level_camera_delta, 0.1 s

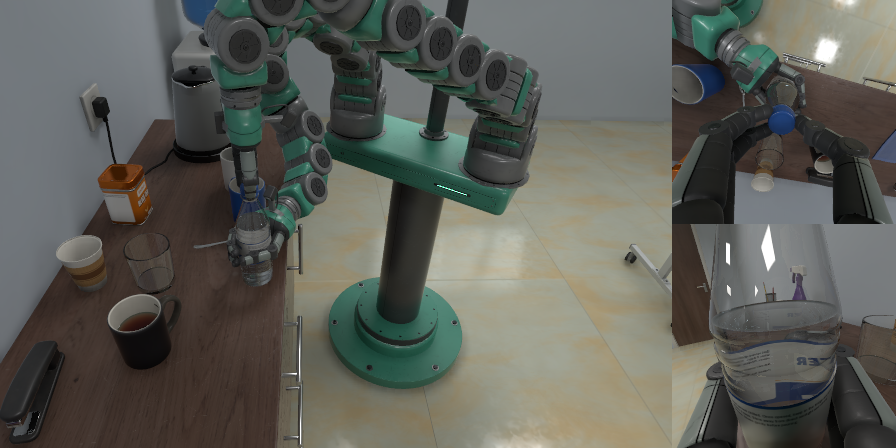R -153 547 609, -43 0 -90, -90 0 43, 0, tips 0 -10 144, 12 5 144, -12 6 144. L -132 417 647, 0 100 -1, 25 0 -97, 21, tips 0 19 145, 12 -19 146, -12 -19 146. Camera 635, 2 61 80, 100 -4 0

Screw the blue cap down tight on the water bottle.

R500502499500500500500t500505498i500497499m500497499 L500502499500533500485t500477490i500518493m500516494
